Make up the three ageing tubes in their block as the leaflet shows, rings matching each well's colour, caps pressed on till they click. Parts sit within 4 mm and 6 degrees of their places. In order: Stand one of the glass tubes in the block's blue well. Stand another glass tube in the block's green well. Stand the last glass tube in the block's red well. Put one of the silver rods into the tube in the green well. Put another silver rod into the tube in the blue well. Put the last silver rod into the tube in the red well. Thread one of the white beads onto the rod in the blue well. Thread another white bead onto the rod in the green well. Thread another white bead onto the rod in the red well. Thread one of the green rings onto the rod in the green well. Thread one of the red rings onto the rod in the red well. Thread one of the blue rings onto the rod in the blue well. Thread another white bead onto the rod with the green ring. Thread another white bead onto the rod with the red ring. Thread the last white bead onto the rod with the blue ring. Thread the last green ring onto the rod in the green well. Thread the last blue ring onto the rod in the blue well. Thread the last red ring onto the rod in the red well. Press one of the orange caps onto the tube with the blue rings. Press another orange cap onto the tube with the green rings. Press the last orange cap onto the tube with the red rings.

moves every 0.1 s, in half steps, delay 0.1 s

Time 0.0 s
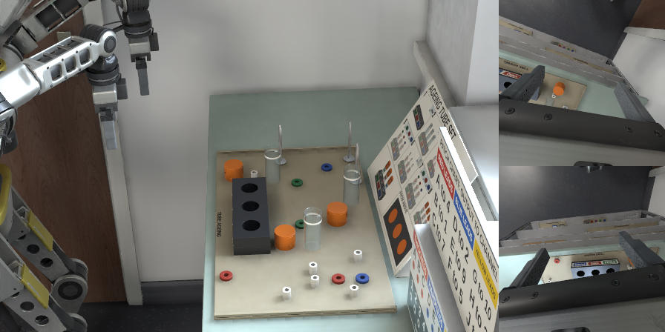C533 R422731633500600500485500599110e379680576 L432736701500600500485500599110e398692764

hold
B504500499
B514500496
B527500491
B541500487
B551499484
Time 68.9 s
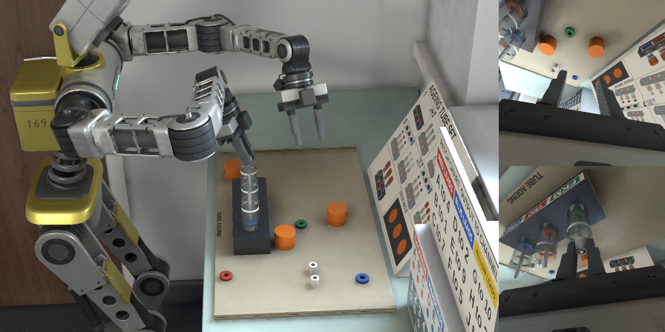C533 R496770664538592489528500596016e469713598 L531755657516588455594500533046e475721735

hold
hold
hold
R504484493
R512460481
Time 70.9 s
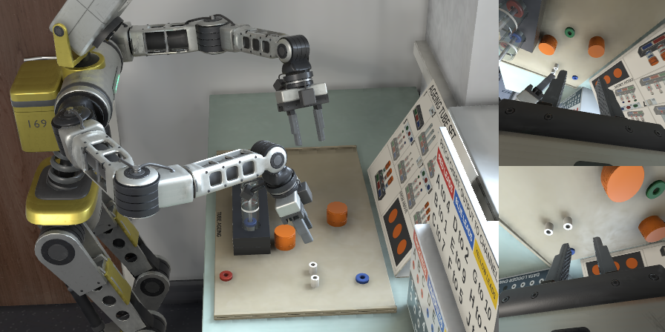C533 R528782603538592500501500600036e444724568 L531755657516588455594500533046e475721735

R512558476500494500500
R505538491
R501516499
hold
R500500500
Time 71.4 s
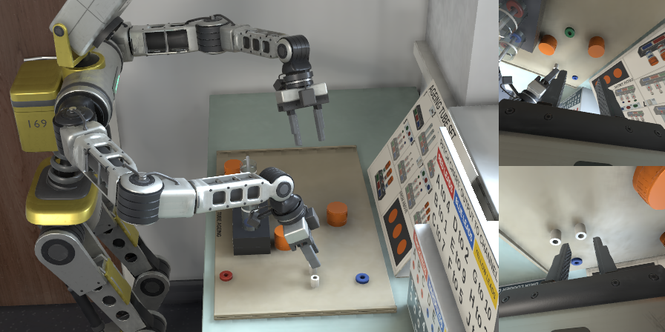C533 R531793598539592501497500600036e445728568 L531755657516588455594500533046e475721735

hold
R500510500
R499528501
R500536503500500500493
R500530503
R499518501
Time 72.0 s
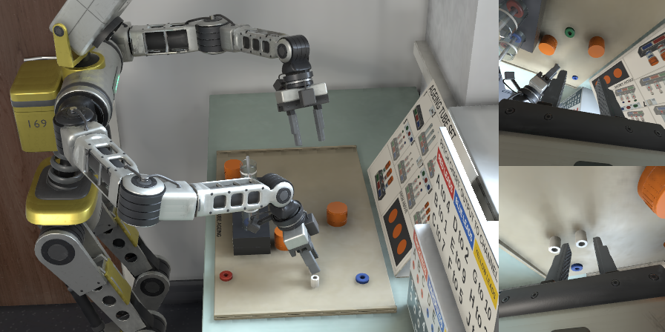C533 R531797598539592501498500600031e445730569 L531755657516588455594500533046e475721735

hold
hold
R500500500500500500471
hold
hold
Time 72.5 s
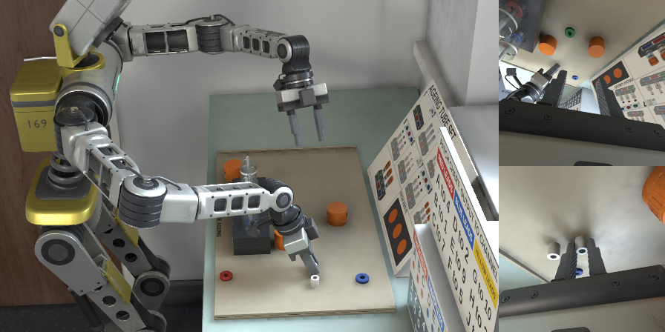C533 R531800598539592501498500600017e446730569 L531755657516588455594500533046e475721735

hold
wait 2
R485478522
R469454545
R456436560e487472490 Le500500500
R452432565
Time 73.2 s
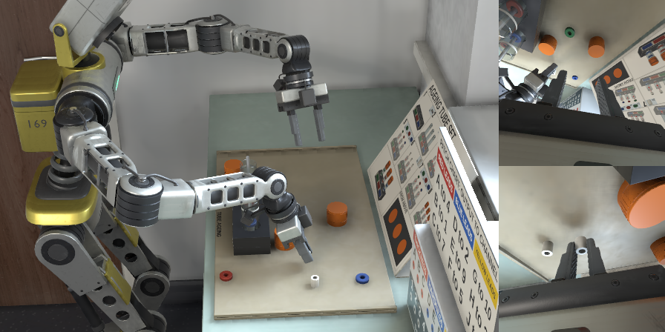C533 R526793605539592501498500600017e444729568 L531755657516588455594500533046e475721735

R451430569
R448430569
R449428571
R449428571
R449430571
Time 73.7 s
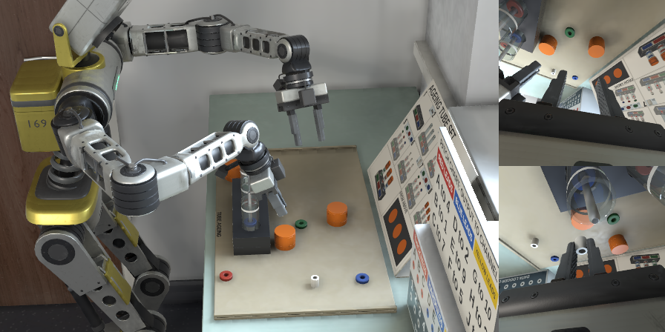C533 R513774623539592501498500600017e443722568 L531755657516588455594500533046e475721735

R448434572
R448442572e529464528
R449454571e530462532
R460484556
R474510536500500500500
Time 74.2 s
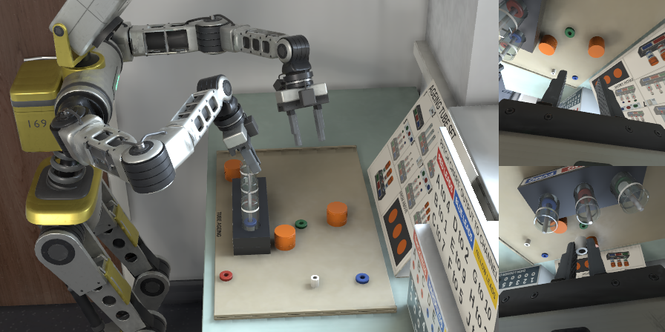C533 R499759642539592501498500600017e450714573 L531755657516588455594500533046e475721735

R486514517
hold
hold
hold
R503516500
R503532500
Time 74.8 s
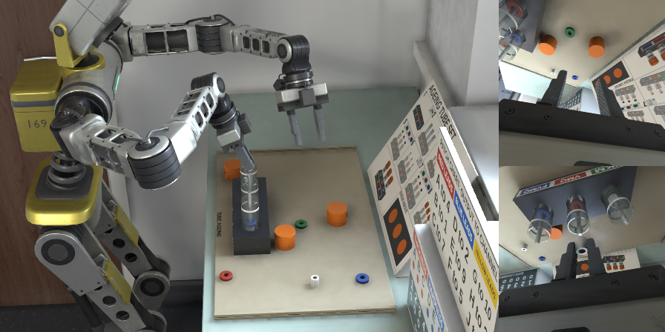C533 R496761645539592501498500600017e453713576 L531755657516588455594500533046e475721735

R500542500
R500542500
R500526500
hold
hold
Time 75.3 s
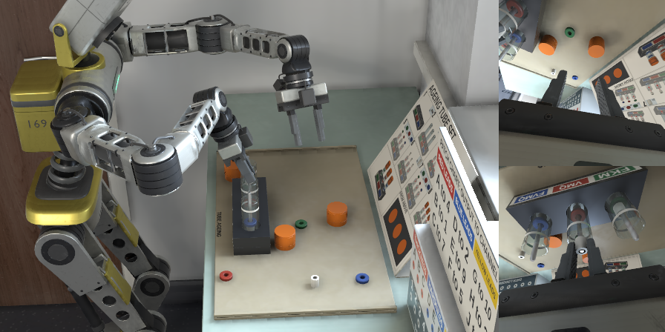C533 R497770645539592501498500600017e453717576 L531755657516588455594500533046e475721735

R500500500500500500511
hold
hold
hold
R499496499 L500504497
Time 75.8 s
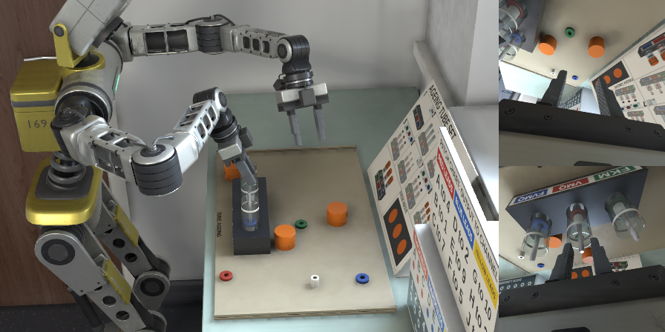C533 R497770645539592501498500600028e453717576 L531755657516588455594500533046e475721735

R504468493 L495528485
R511442480 L491554472
R530446451500504503500 L488574461
R545472424500506506508 L486584456e497536475
R552504411500508506500 L486590454
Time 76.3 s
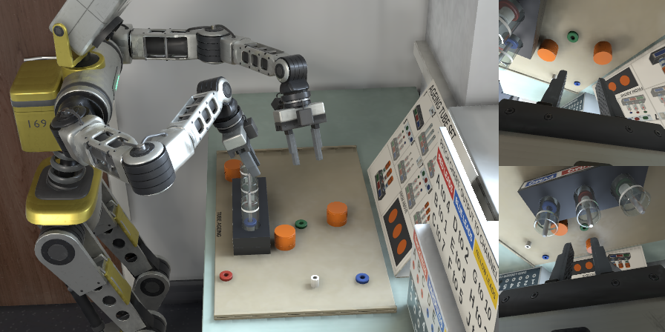C533 R501761638538593500499500600028e450715573 L529767651516588455594500533046e475726732

R552528411499508504500 L489588456
R552544414500506503500 L488584461
R550550415500506503500e483520486 L489578468
R549554417500506503500e488514492 L492566476
R547554418500506503500 L497550486
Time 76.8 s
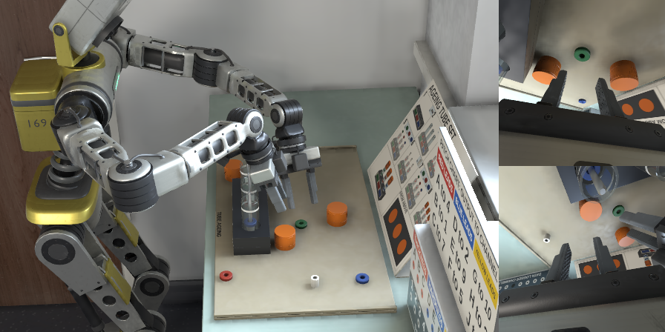C533 R515770614534594498506500600036e443720567 L526790640516588455594500533046e473737722

R547556418500508503500 L498528496
R548558421499508504500 L499508499
R545560427499506504500
R539560433500506503500
R530554448
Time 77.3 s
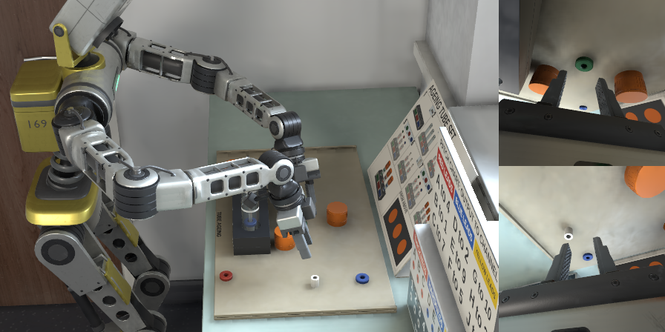C533 R527786593530595497512500599036e444725568 L526795639516588454594500533046e471741719

R520542467
R511524486
hold
hold
hold
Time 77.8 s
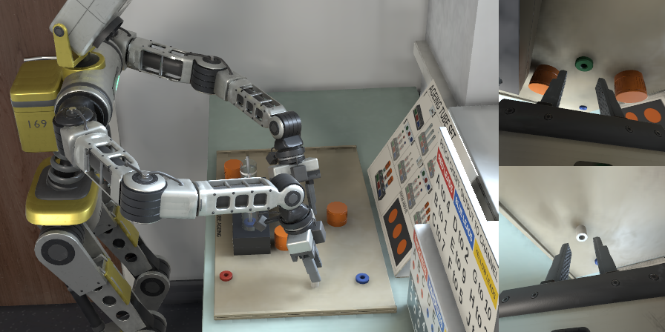C533 R531793587529596497513500599036e446728569 L526795639516588455594500533046e471741719

R500500500500502500500
hold
R499510501
R500528503
R500536503500500500493
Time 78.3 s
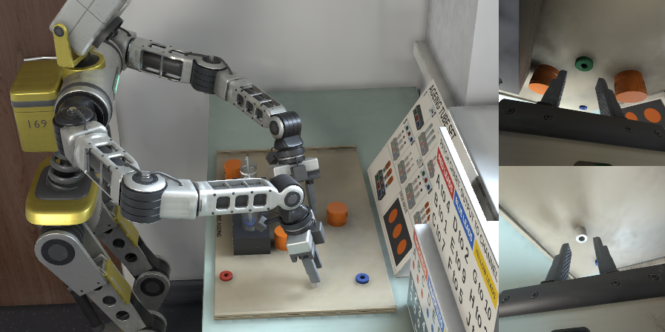C533 R531795587529595496514500599036e446728569 L526795639516588455594500533046e471741719

R499530501
R499516501
R500506500
hold
hold
R500500500500500500471
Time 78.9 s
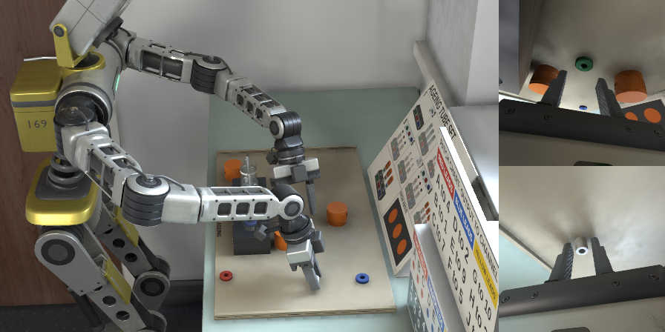C533 R531800587529595496514500599029e447730570 L526795639516588455594500533046e471741719

hold
hold
hold
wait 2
R483478517
R467454538
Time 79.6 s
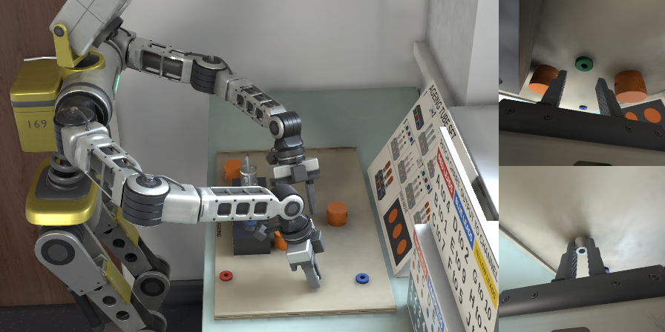C533 R531800587529595496514500599016e447730570 L526795639516588455594500533046e471741719

R457436551
R452432556e478472488
R449430556
R448430558
R449430559
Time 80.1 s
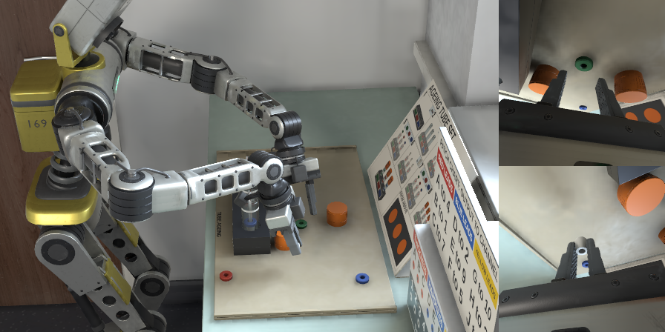C533 R520784600530595496514500599016e441724566 L526795639516588454594500533046e471741719

R449430559
R448430561
R445434561
R446442562
R449454559
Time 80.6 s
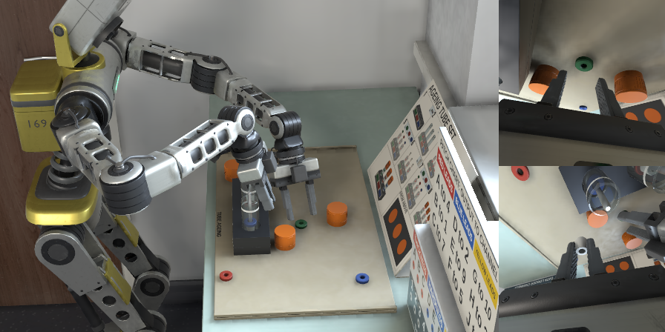C533 R505766616530595496514500599016e440719566 L526795639516588455594500533046e471741719

R459482546e513480512
R472508532
R488514516
R496508504
hold
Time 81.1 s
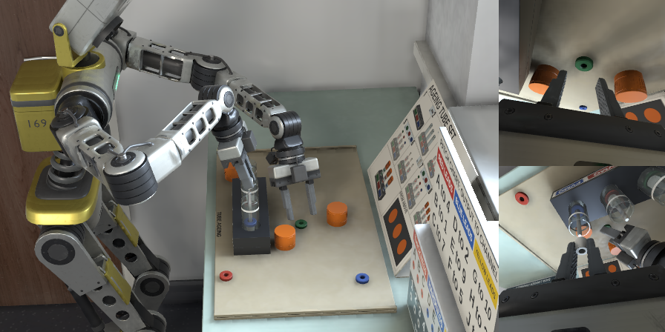C533 R496762626530595496514500599016e442716568 L526795639516588455594500533046e471741719

hold
R501506499 L499508501
R501514496 L500518503
R501518496 L500524503
R501520499 L500522500500500500493
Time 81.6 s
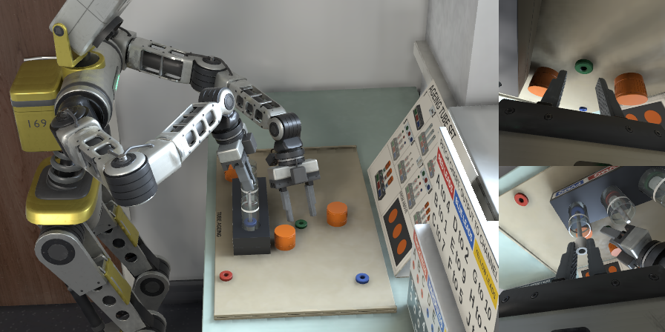C533 R496763626529595496514500599016e442716567 L526796639516588455594500533046e471742720

R500530500 L499518499
R500538500 L500512500
R500526500
L500502500
hold
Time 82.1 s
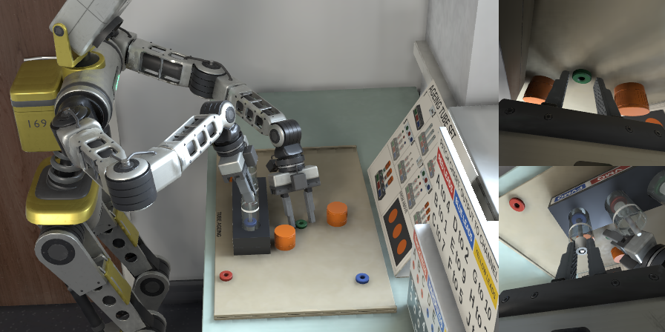C533 R497771626529595496514500599016e442719567 L526801639516588455594500533039e470744719

L500500500500500500483
R500500500
hold
L500500500
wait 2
R500500500500500500512
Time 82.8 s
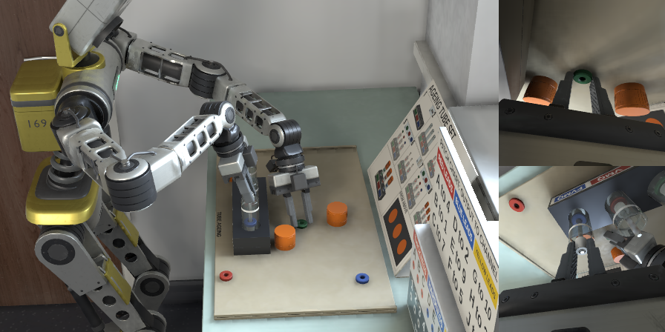C533 R496771626530595496514500599016e442719567 L526801639516588455594500533027e470744719

hold
hold
hold
R511492494 L494482503
R531476482 L487450507
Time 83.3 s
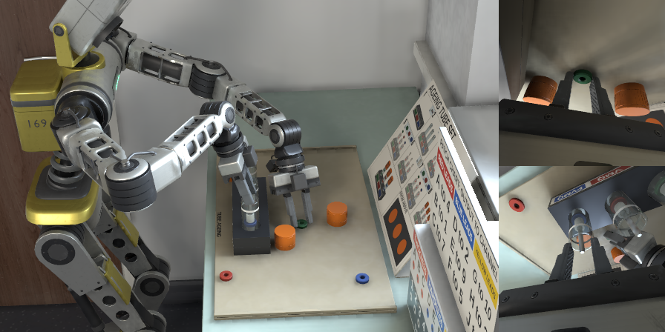C533 R497771626530595496513500599028e442719567 L525800639516588455594500533027e470744719

R554478469499502499500 L476424519e524458553
R574498457500504497500 L463412531e524448570
R584520450500506497519 L451412539e518448580
R585530448498508496500 L444414541
R585534448497508494500 L439418544
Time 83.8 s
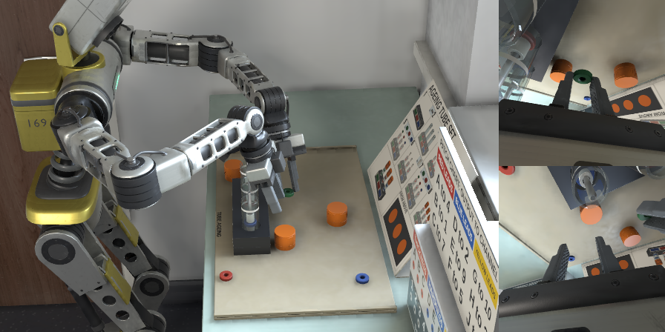C533 R514770616531595495517500599047e444719568 L516779647517587455594499534027e475733734

R585538451498506493500 L437420545
R585540451498506493500 L435426548
R584542450500506494500 L435434548
R582542451498506496500 L443460542e491472550
R582544451497508494500 L457496531
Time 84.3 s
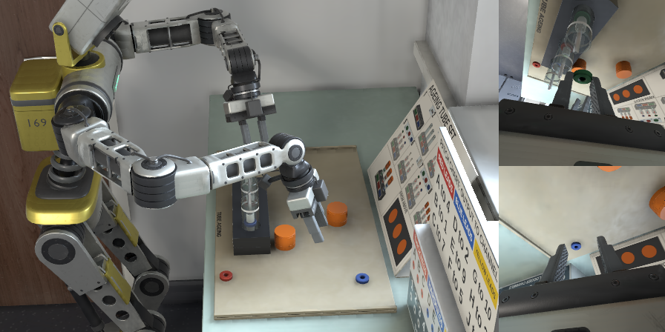C533 R536780602534594492523500597047e452723574 L500760659517587454594499534027e475723752

R579546454498508493500 L475516518
R574548457498506493500 L490514507
R561546465498504496500
R543542475
R525530488
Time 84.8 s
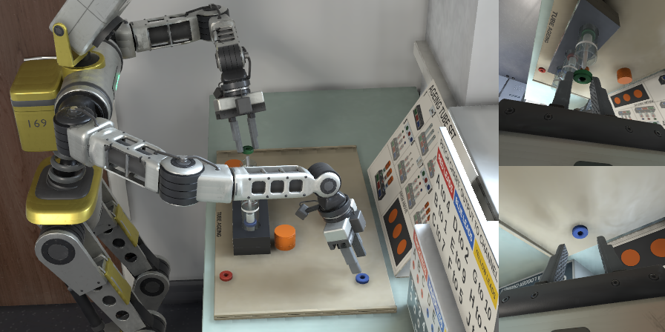C533 R555792591536593489528500596047e463730585 L495762662516588455594500533027e474722758

R510514496
hold
R500500500
hold
R501508501 L500508500
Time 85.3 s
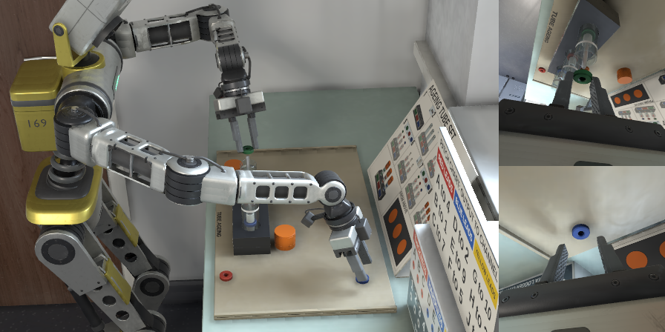C533 R557795590537592489528500596047e466733589 L495762662516588455594500533027e474722758

R500522503 L500522500
R500530503500502500492 L500534503
R500524500 L500538503
R500512500 L500530500
R500506500 L500514500
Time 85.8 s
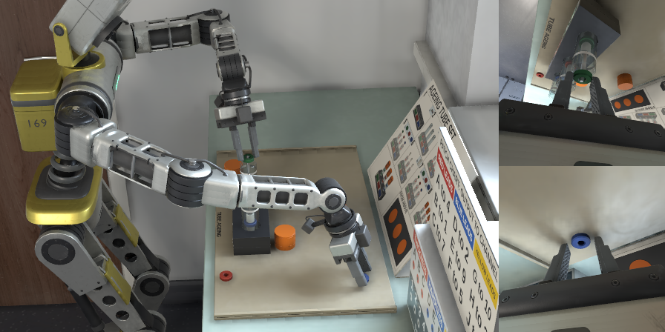C533 R557800590537592489529500596039e466735590 L495769663516588455594500533027e474726758

L500504500
hold
R500500500500498500483
hold
hold
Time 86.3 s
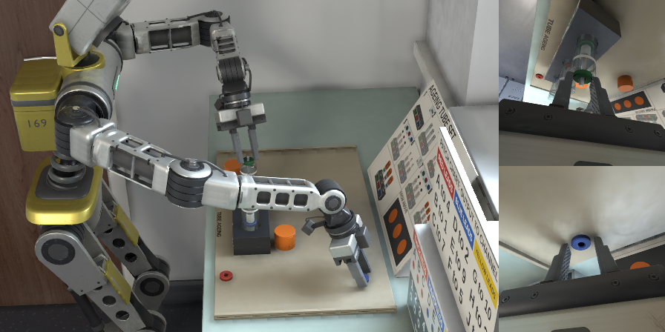C533 R557801590537592489528500596027e466735591 L495770663516588455594500533027e474727758

R500500500
hold
hold
L500500500500500500512
hold
hold
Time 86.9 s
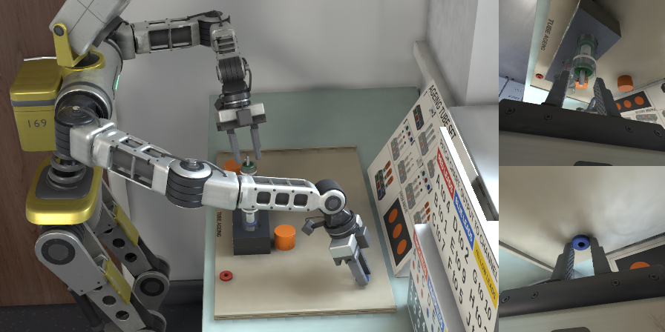C533 R557801590537592489528500596026e466735590 L495770663516588455594500533039e474727758

hold
R487488507 L497492509504496501500
R464470521 L495478523509488503500
R440454531e457458440 L490482537511480505500
R427444541 L486504547514474508500
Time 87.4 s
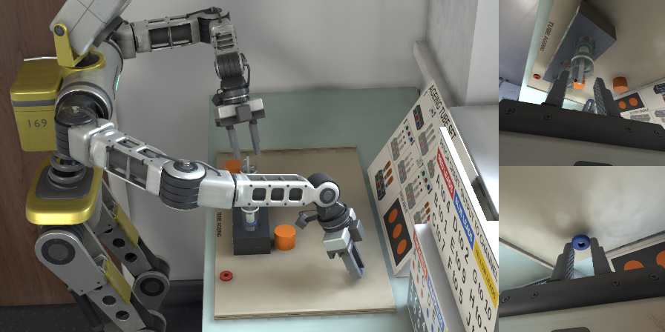C533 R552796593537592489528500596026e463733586 L494767666518590459592500539039e474725759

R423440546 L484528554517470511500
R422438544 L484540554517468511500
R422438544 L483546556517468511527e495498517
R423436546 L482548554517470511500
R423438546 L482548554516470512500
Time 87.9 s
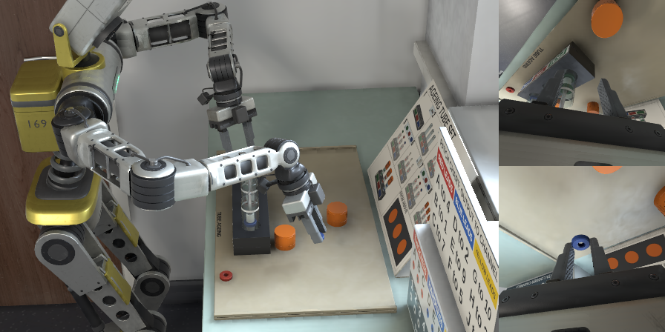C533 R532780605538592489528500596026e451724573 L490776680518596478578500563066e473723763

R423438546 L480550553516470515500
R421440546e477476486 L483548550513470515500
R419442547e478474488 L484542546512474514500
R419448547e484476493 L488530533507482510500
R422456547
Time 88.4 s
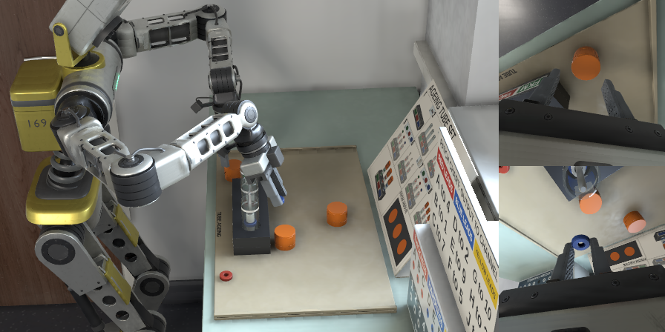C533 R511764618538592489528500596026e444718568 L485788693509599494559500581066e471726767

R432476540
R450504530 L499498499500500500500
R472516518 L500500500
hold
R497502503
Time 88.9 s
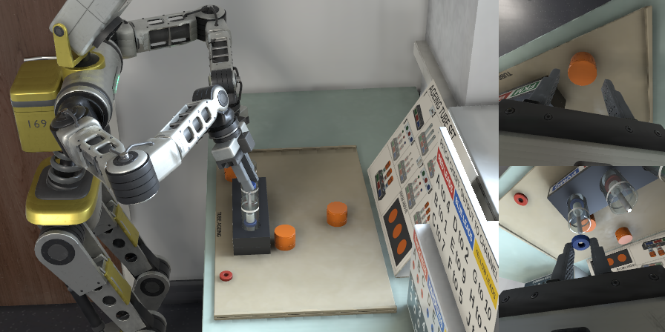C533 R497762626537592489528500596026e443716568 L485789694508599494557500582066e471727768

hold
hold
R501516499
R501532499
R500540500
R500536500
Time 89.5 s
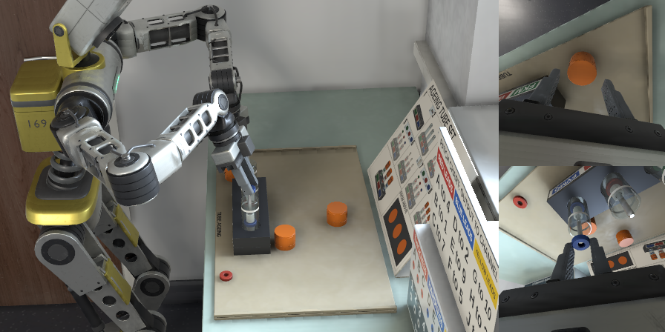C533 R497765626537592489528500596026e443717568 L485789694508599494557500582066e471727768

R500522500
R499508501
hold
R500500500
R500500500500500500512
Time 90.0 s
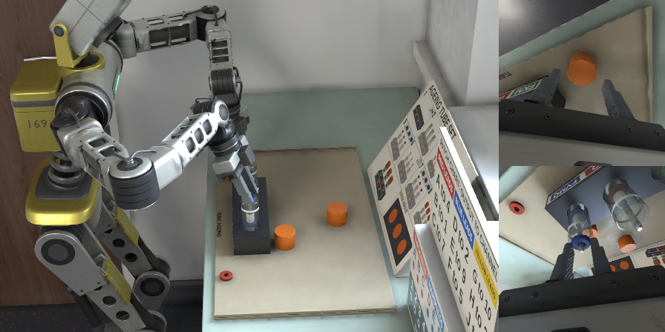C533 R497770626537592489528500596027e443719568 L485789694508599494557500582066e471727768

hold
R500500500
hold
R500494497
R496468490
R491446478501498501500
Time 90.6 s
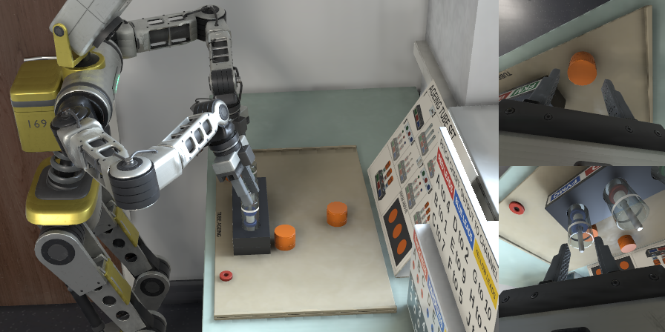C533 R497770626537592489528500596039e443719568 L485789694508599494557500582066e471727768

R476462450502494504500
R464494422502492504508
R458528410502492504500
R461552416502490507500
R466572429500490508500 L500500500
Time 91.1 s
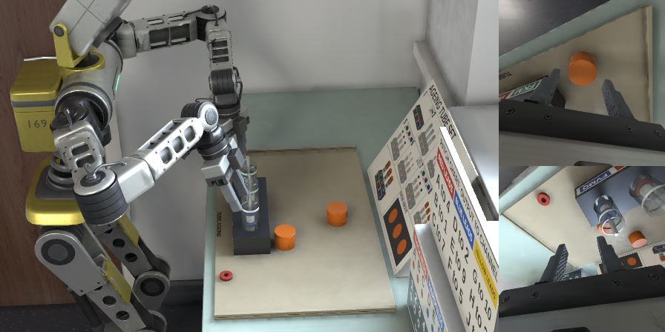C533 R490765610535593492523499597047e425722559 L485789694508599494557500582066e471727768

R472584440500490506500
R478592457500492506500
R485590472500492506500
R493576485
R496558493501498501500
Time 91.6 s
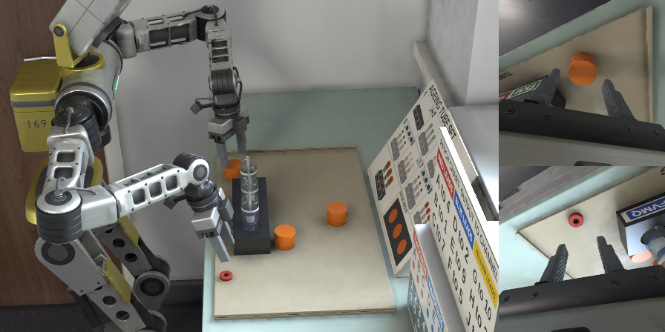C533 R483787596530595495514500599047e409728556 L485789694508599494557500582066e471727768

R499532499
R500510500
hold
hold
hold
R501516501
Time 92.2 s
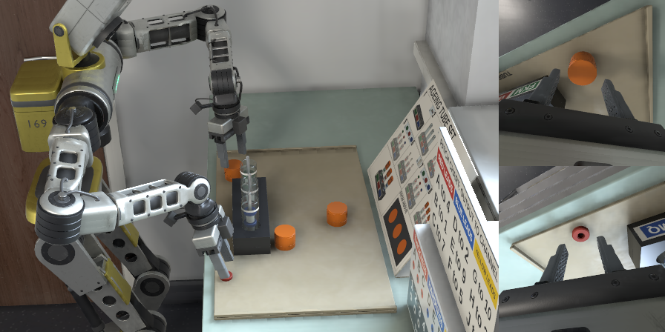C533 R483795595529596496514500599047e409729556 L485789694508599494557500582066e471727768

R501530501500500500493
R500528500
R500518500
hold
hold
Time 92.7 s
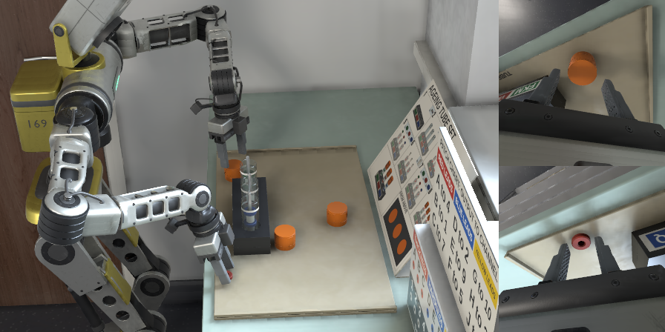C533 R483800595529596496514500599040e410729557 L485789694508599494557500582066e471727768

R500500500
R500500500500500500483
hold
hold
hold
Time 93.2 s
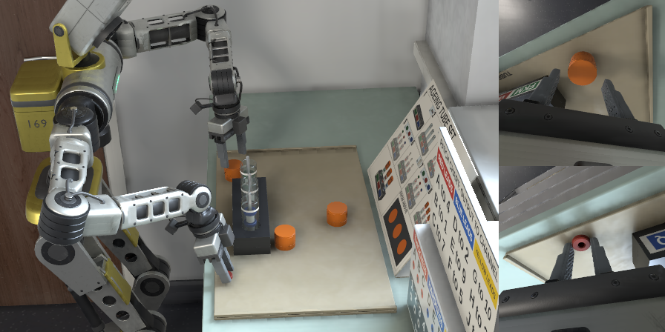C533 R483801596529596496514500599027e411729557 L485789694508599494557500582066e471727768

hold
R500500500500500500496
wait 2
R500468503
R502436504
R503414511
R505406518
R509404531
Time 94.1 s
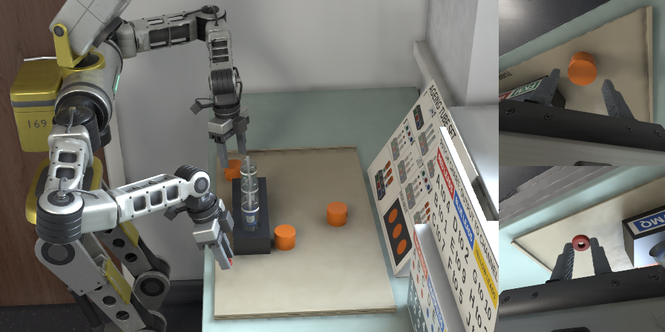C533 R483789597529595496514499599026e409728556 L485789694508599494557500582066e471727768

R514410544
R517422558
R522432570
R525448581e587452528
R526462588
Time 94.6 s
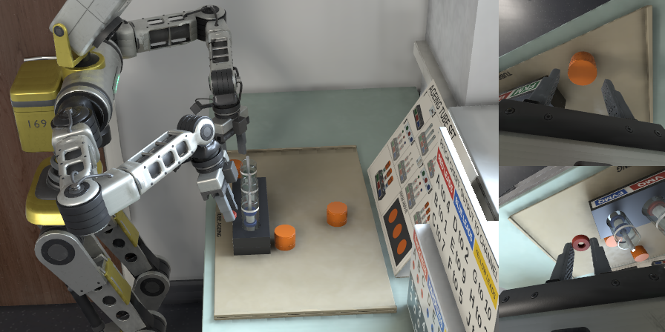C533 R487767610529596496514500599026e423724559 L485789694508599494557500582066e471727768

R528472593499500499500
R526482597
R526488594
R525492584
R519504565e551482548
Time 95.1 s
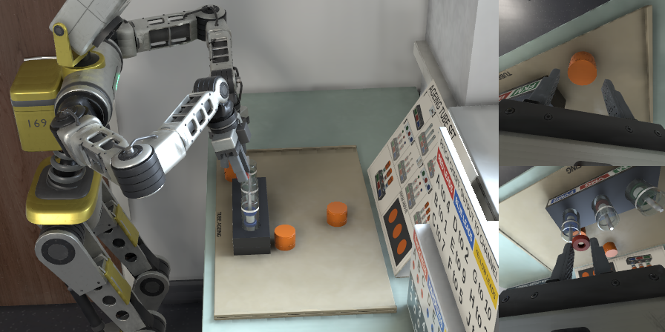C533 R494759635529596495514501599026e447713572 L485789694508599494557500582066e471727768

R512516545
R506512522
hold
hold
hold
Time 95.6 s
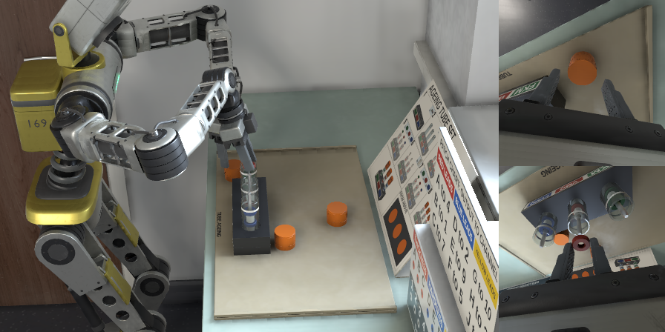C533 R497761645529595496514500599026e456711580 L485789694508599494557500582066e471727768

R501520499
R503540497
R503546497
R500538500
R499524499
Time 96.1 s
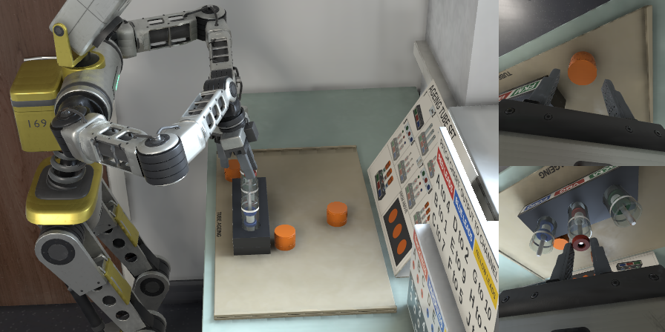C533 R497768645529596496513500599026e456714579 L485789694508599494557500582066e471727768

hold
R500500500
hold
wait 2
R500500500500500500511
hold
